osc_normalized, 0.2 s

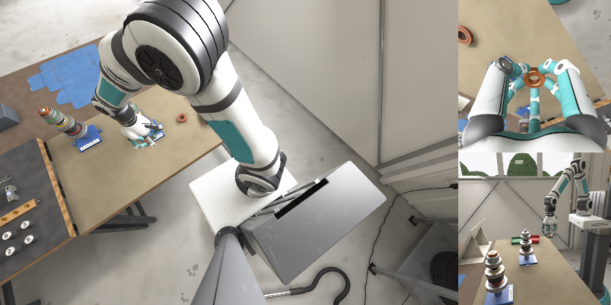R 459 278 996, 0 0 -100, 6 100 0, 33, tips 0 -25 146, 23 -7 146, 14 19 146, -14 20 146, -23 -8 146. Base. Camera -9 158 1644, 32 -21 -92, -53 -85 0

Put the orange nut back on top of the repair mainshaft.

[0.065, 0.003, 0.281, 0.009, 0.009, 0.142, 0.77, 0.000, 0.000, 0.000, 0.000, 0.000, 0.000, 0.000, 0.000, 0.000, 0.000, 0.000, 0.000, 0.000, 0.000, 0.000, 0.000, 0.000, 0.000]
